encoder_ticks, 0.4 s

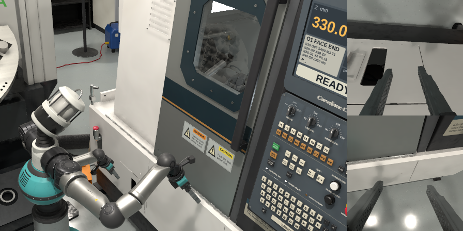R joints 81 90 -57 101 -101 83 25, 417 -478 901, 55 -15 -82, -25 -97 1, 80. L joints 9 14 -12 93 4 -71 24, 467 208 503, 49 8 -87, -17 98 -1, 46. Torso joints 24. Camera -463 -1318 1965, 57 65 -50, 78 -62 8
2973,3068,1400,3200,904,2989,2330,80,2150,2205,1907,3102,2097,1241,2321,46,24

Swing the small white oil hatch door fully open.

2973,3068,1400,3200,904,2989,2329,80,2209,2093,1809,2938,2040,1306,2322,46,24
